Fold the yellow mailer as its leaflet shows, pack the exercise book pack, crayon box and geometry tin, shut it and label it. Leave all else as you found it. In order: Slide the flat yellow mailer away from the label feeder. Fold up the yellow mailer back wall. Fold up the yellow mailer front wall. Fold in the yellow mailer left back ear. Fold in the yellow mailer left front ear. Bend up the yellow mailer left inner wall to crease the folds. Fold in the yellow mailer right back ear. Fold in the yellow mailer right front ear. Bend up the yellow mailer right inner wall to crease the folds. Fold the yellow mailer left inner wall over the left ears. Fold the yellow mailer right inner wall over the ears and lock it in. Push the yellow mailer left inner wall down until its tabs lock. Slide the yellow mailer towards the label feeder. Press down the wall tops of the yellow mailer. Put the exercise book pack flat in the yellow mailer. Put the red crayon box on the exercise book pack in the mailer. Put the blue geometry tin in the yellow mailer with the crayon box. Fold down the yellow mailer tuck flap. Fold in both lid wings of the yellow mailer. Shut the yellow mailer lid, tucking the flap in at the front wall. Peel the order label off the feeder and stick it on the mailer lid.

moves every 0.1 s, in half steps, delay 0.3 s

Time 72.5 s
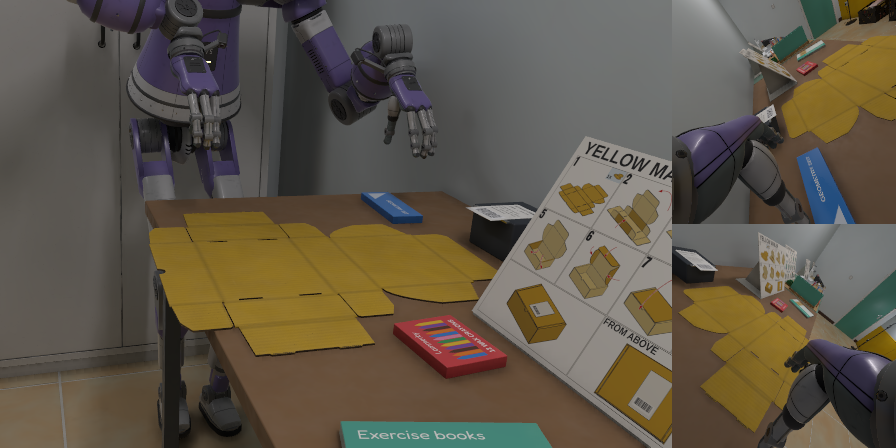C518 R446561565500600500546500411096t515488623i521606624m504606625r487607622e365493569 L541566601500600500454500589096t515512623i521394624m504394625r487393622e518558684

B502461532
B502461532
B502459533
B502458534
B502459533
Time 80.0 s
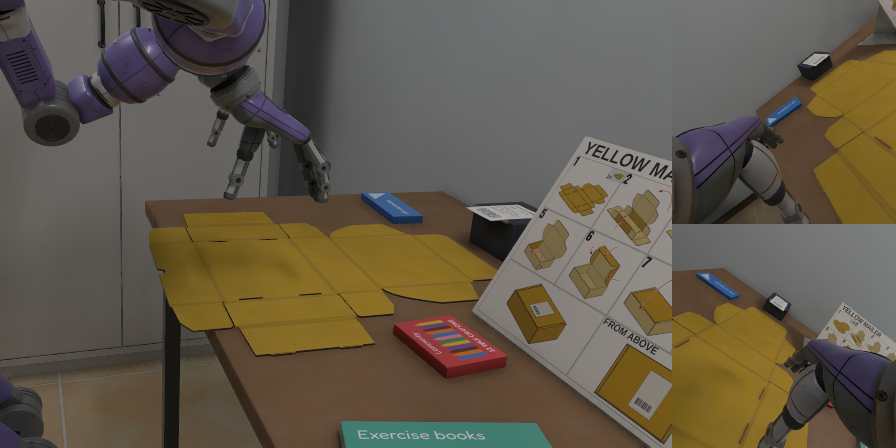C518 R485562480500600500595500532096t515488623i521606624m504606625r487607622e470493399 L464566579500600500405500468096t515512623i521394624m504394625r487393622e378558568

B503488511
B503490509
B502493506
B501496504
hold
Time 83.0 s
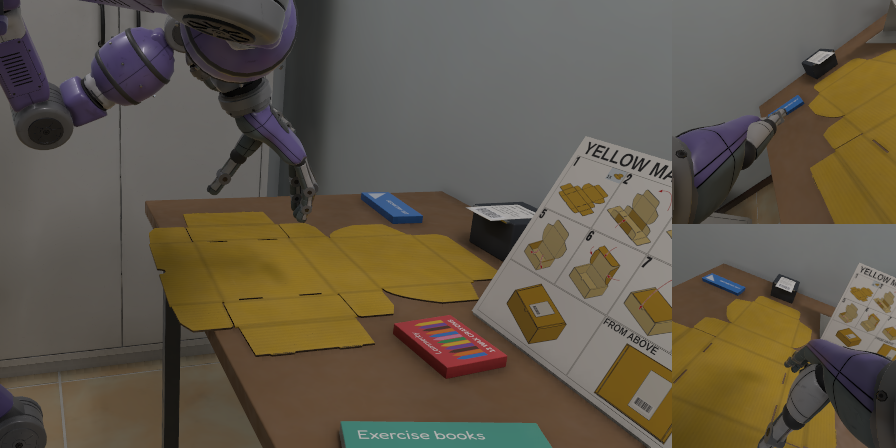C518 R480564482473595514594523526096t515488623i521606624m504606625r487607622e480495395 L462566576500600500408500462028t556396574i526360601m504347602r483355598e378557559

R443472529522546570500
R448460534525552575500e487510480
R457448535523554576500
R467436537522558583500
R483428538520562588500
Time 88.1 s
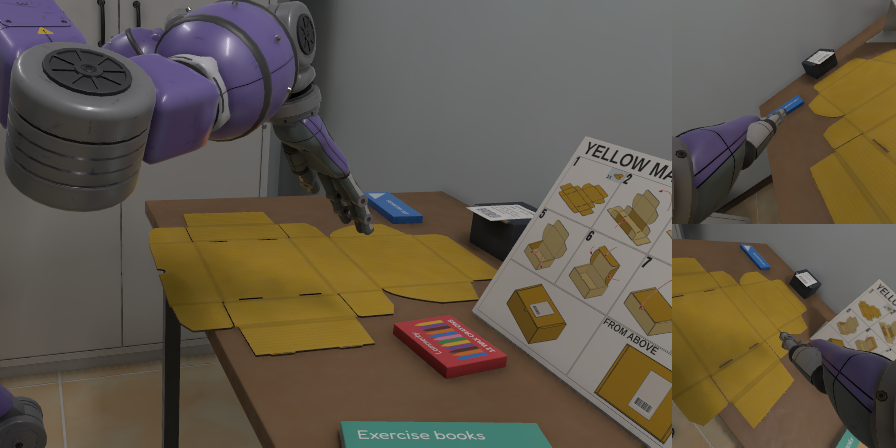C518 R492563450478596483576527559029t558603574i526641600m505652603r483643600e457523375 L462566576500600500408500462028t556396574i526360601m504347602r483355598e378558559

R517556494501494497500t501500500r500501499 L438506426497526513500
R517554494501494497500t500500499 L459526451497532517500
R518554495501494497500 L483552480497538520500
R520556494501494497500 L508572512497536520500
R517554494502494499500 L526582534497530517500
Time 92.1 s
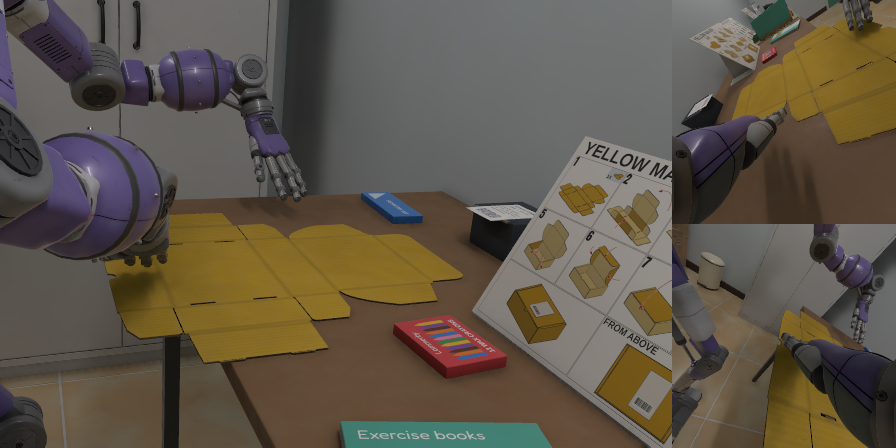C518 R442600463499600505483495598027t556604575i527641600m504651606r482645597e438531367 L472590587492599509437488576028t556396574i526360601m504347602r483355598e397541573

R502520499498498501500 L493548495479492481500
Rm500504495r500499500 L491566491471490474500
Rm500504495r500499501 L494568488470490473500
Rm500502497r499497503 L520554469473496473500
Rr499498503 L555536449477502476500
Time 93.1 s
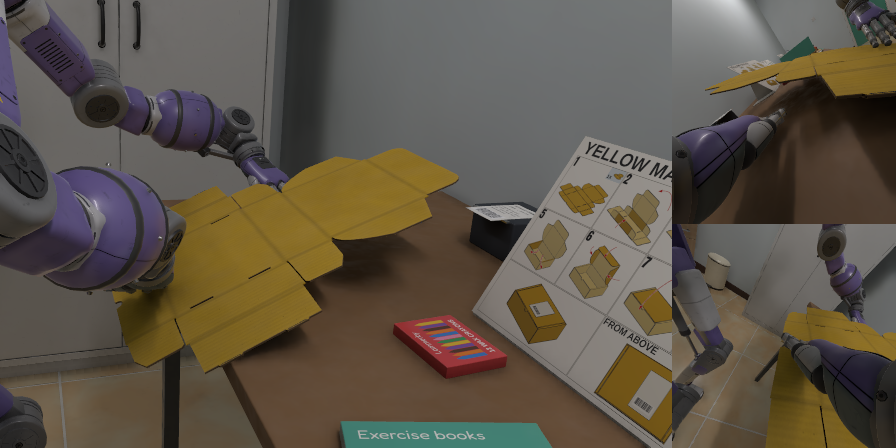C518 R444610463499600506479494598028t556604575i527642600m505652605r482647595e438535370 L481606575519596478436529571028t556396574i526359601m504347602r483355598e402546564

Rm500501500 L550502387500510500500
R501476502498506501500r499495505 L537500418500508500500
R505434509500514500500r499496504 L519498459
R510428529504524500500m500501499r499497502 L504500494
R514458554509534500500m500501498r500502498
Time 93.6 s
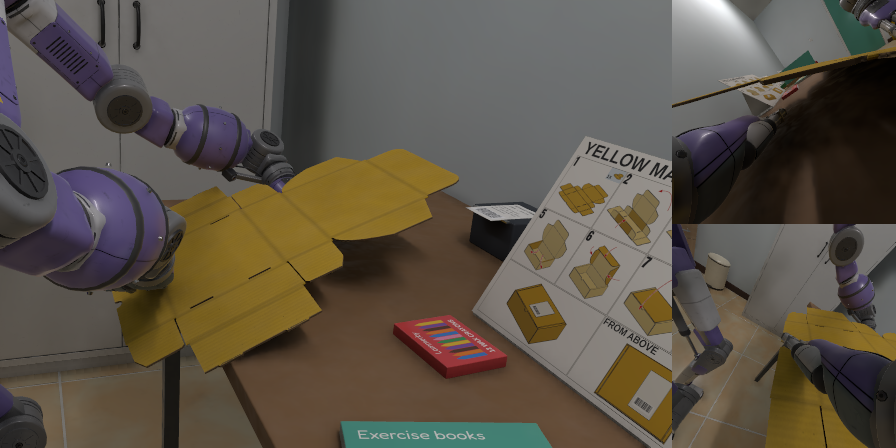C518 R444610463499600506479493598029t556604575i527642600m504654601r483646596e438535370 L496608550523593470443537573028t556396574i526359601m504347602r483355598e414547553

R518492574513544500500
R516508584517548498500r501503497
R511522587516548496500m500501498
R504532588516546496500m500501498
R501540567512536496500m500502497
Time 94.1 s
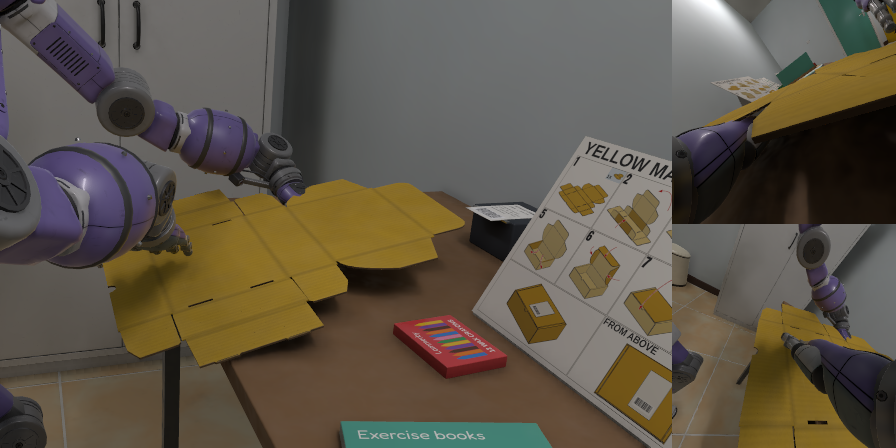C518 R447599473501599512504488599029t556604575i527642599m504653603r482644599e433540372 L499608545523593470445538574028t556396574i526359601m504347602r483355598e416547551

R498544532505518497500
R501548506m500502497
R500554500m499500499
R499548498i500500499m499496504
R496538497i500500499m499495504r499498503
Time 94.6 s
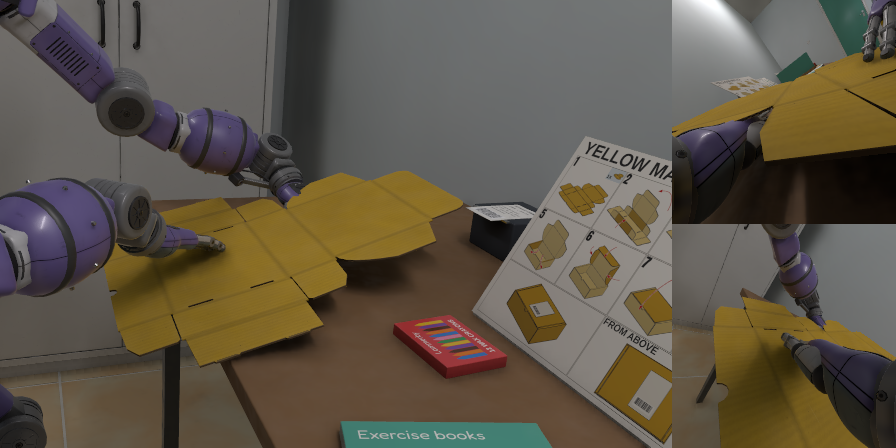C518 R449605491508597522535476591028t556604575i527642599m505652604r483645597e412559388 L499608545523593470445538574028t556396574i526359601m504347602r483355598e416547551

Ri500496504m499495505
Ri500498501m500495504r500497504
Ri500496504m500497503r500496505
Ri501495504m500495504r501494507 L500486500503504501500
R498520496i501495504m500495506 L497468499503510501500
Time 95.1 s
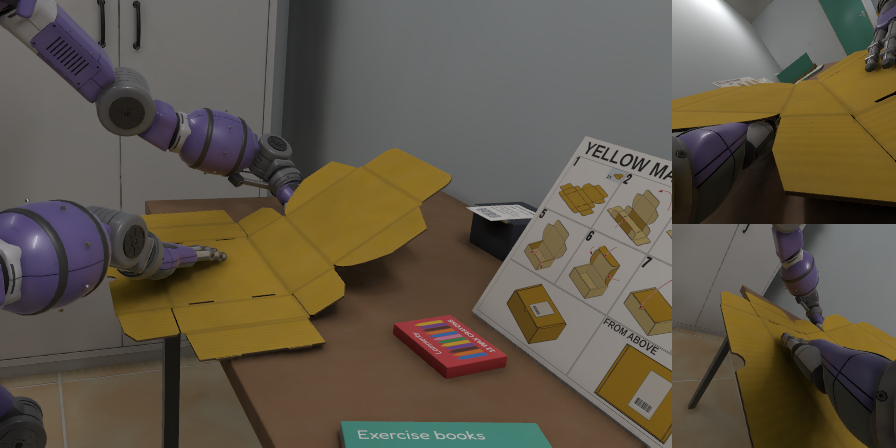C518 R449611492511596527535471589033t556604575i526646595m504657597r482648593e411559388 L499608545523592469445538574028t556396574i526359601m504347602r483355598e416547551

Ri501495504m500494507r501493508 L490456494503514501500
Ri501495504m500494507 L479452490504516503500
Ri501495503m500494507r501493508 L466454486507516505500
Ri501498499m500494508r501493508 L456454484512516510500
Ri501498499m500493508r501493508 L448462482514516511500
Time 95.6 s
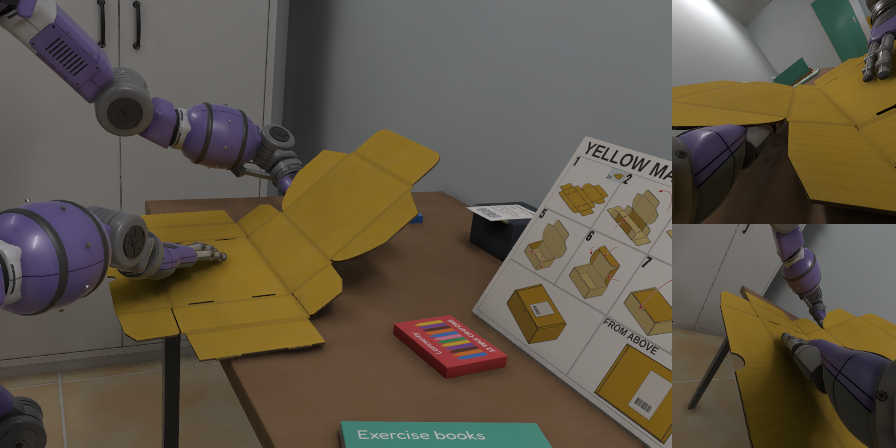C518 R449611492511596527535470589032t556604575i526645595m504656596r482647594e411559388 L498604544521593469448538577028t556396574i526359601m504347602r483355598e415548552

Ri501499499m500493509r501492509 L445470481516516510500
Ri501499501 L441482481515512508500
Rm500492510r501491510 L438492480513506507500
Ri500498503m500492510 L437504478509502504500t504501498
Ri500498503r501490510 L443516480
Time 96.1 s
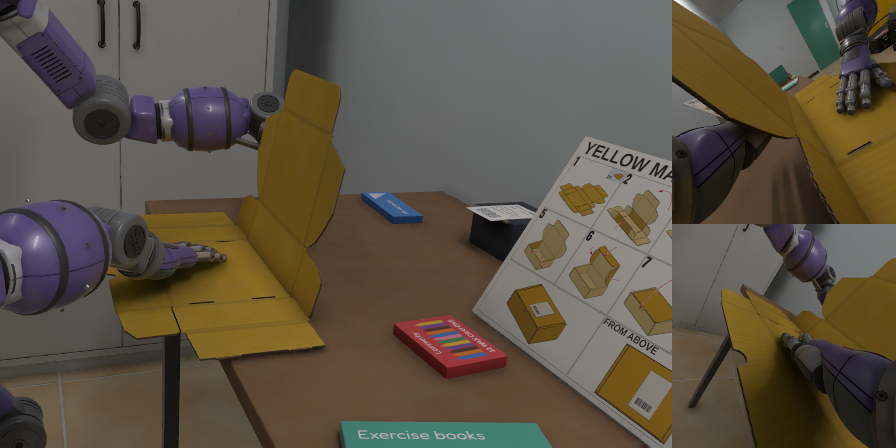C518 R449612492511596527535471589032t556604575i527645592m504656597r482647595e411559389 L487593541512596476458526587027t553395575i526359601m504347602r483355598e404552555

Ri500498503m500490512r501490510 L452528482t507502499
Ri500498504m500489513r501490511 L459536485t506502499
Rm500489513r501490511 L464540487t505502500
Ri500498504m500490511 L472534489t505502500
Rm500489512r501491509 L480526492
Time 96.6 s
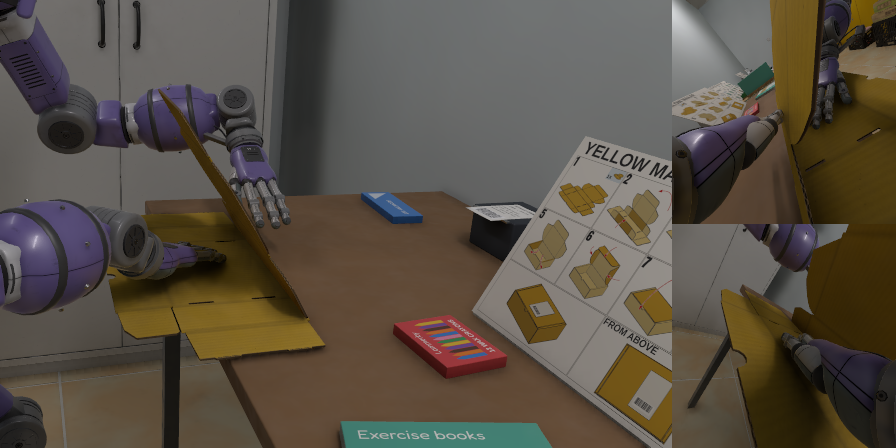C518 R449611492512596527535471589032t556604575i527644593m504656598r482646596e411559389 L472593536507599485459517590027t551395574i526359601m504347602r483355598e390558555

Ri500497504m500488512 L485522492t508503502
Rm500490510 L487518493i501497496
Rm500489511r501492508 Lt511506504i503498496
Ri499499502m500489510 L498508496t514507505i504498496
Rm500490509r501493507 L507500501t515508506i504498496
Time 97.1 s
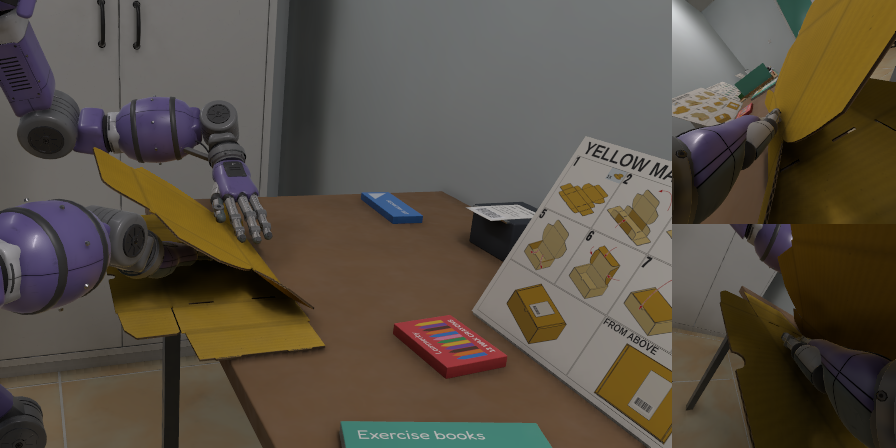C518 R449611492512595528535470589030t556604575i527643597m504654602r482644599e411559388 L465600534507598482459519589024t548392570i525359600m504347602r483355598e383560554

Rm500491508r501493506 L525488510t515508506i504498495
Ri500499501m500491508 L544474520t516509504i502497495
Rm500492507r501494506 L561472532504504498500t514509504i500499498
Rm500493506 L574478539500502496500t508506503i499500501
Ri500499500m501494505 L577500541492496493500t507504501
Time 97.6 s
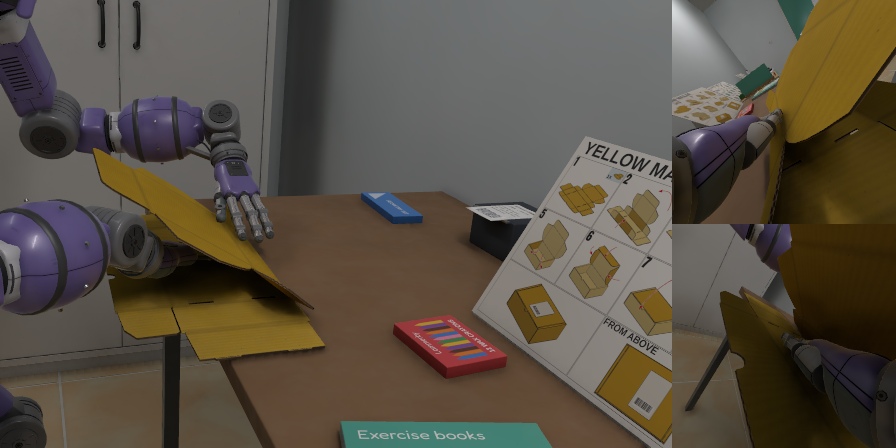C518 R449611492512595528534469589030t556604575i527643597m504653602r482644599e411559388 L465599534506598482459519589026t551393572i527358599m504347602r483355598e385560554

Rm501495504r501494506 L578522543483488489500t502501500
Ri499498501m501495504r501494506 L558536556480484488500t498500502
Ri499498502m500496502r501494506 L531532570483486489500t493496500
R495514496i499499502r501494506 L499514586495490494500t491494498
R497498499i500499502m500497502 L472494591505494502500t491495498
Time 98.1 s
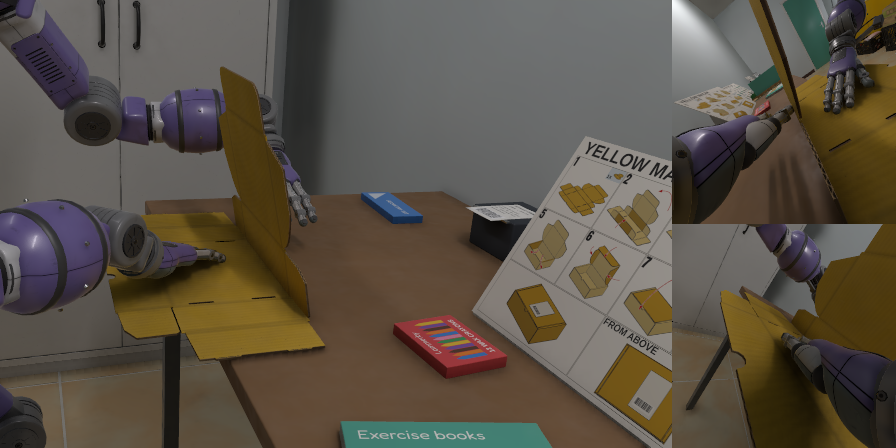C518 R449611492512595528535470589030t556604575i527644596m504654601r482644598e411559388 L482595542509597478459524588036t568402574i527356597m504347602r483355598e403552555

R498484501i500497503m501494505 L454482591513496507500
R500474504i500497503m501494505r501494507 L447478590516496510500t497499500
R501468506i500500501 L442476584517498511500
R503464505i500502499m500500501r500501500 L437472579520498512500
R502468495496496502500m499502500r499505495 L428468570521498514500
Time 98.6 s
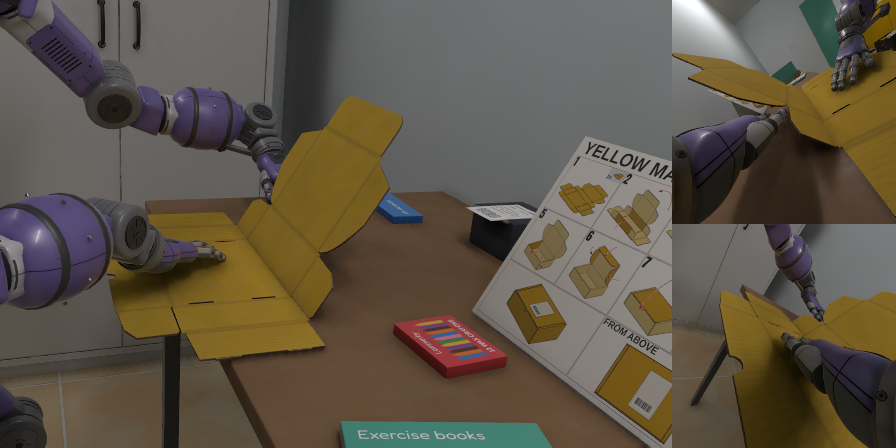C518 R449610492511596525535473590030t556604575i526644596m504654600r482644599e411559389 L485599561515595473452531582030t557397574i527357597m504347602r483355598e406546562

R502478477495488503500m499502500 L424462557523498515500
R504484464495484503500r500503496 L419456535526496516500
R506486459495484503500m500502499 L416452502528496519500
R505490470496488502500m500502498 L435464486522498516500
R502496486498494501500 L469482491
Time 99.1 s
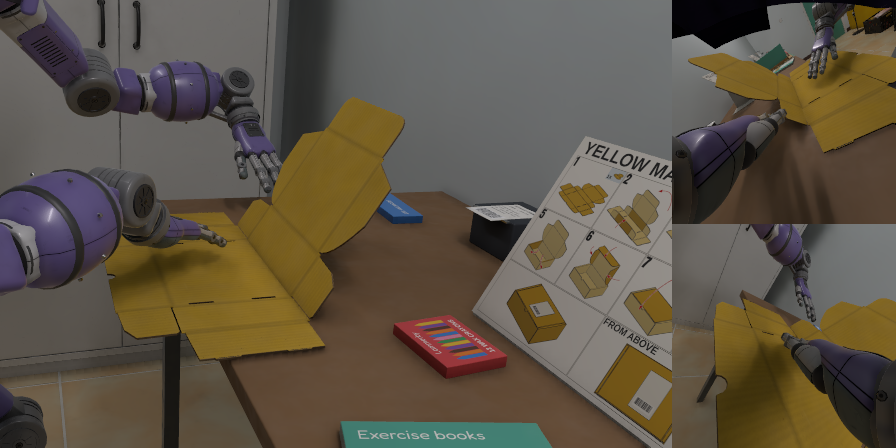C518 R449602491508597521534477591028t556604575i526644597m504651604r483643601e416558387 L468592583506599490448512584030t556396574i527357597m504347602r483355598e392543572

hold
hold
hold
hold
B498500500
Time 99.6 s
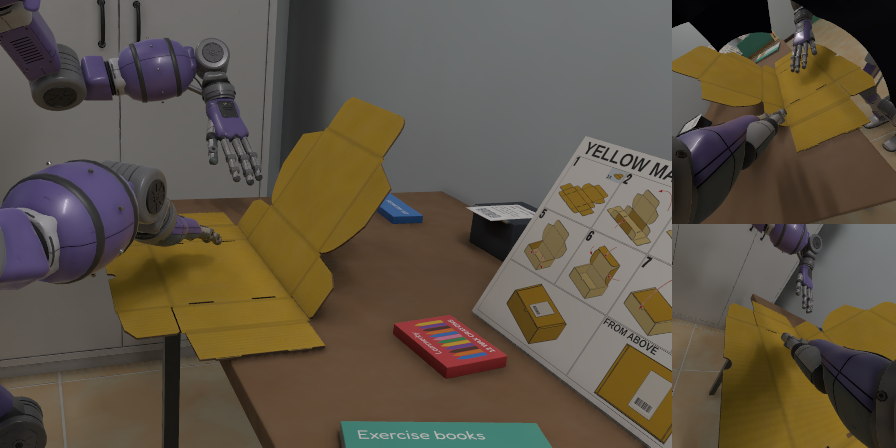C518 R450599484505598519524481595030t556604575i526644597m504653602r483645598e423552381 L453583585495600508446491584030t556396574i527357597m504347602r483355598e378543576

B489501498
L499500498 B474503495
B459504492
B453505491
B459504492
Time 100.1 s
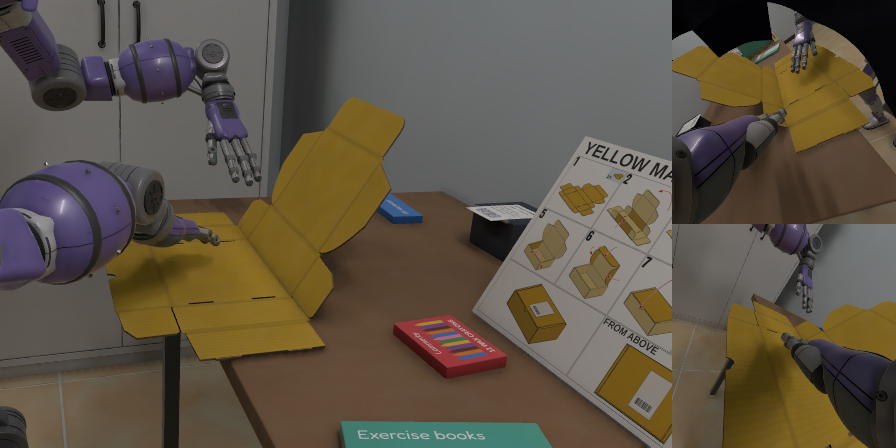C518 R448600484504598518525481595030t556604575i526644597m504653602r483645598e421552380 L451584584495600507446491584030t556396574i527357597m504347602r483355598e377543576

B475503495
hold
hold
hold
hold
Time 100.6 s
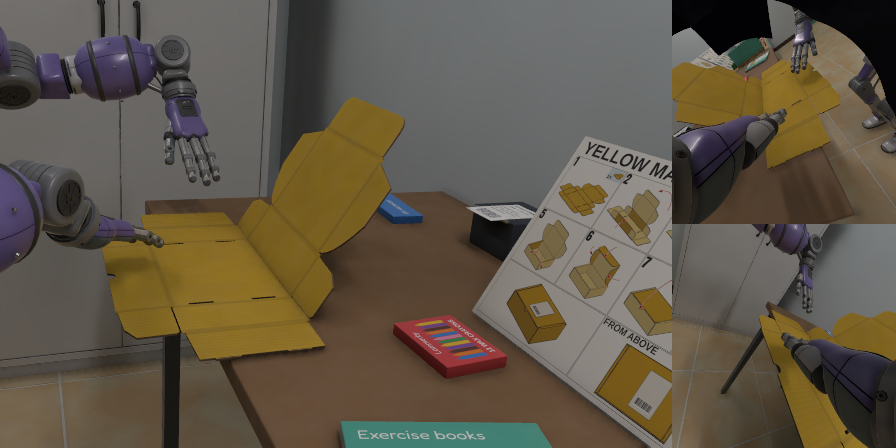C518 R429599476506598519527481594030t556604575i526644597m504653602r483645598e400552374 L435583576496600507448492585030t556396574i527357597m504347602r483355598e361543570

hold
hold
hold
hold
R500494500 L500494500e496488506
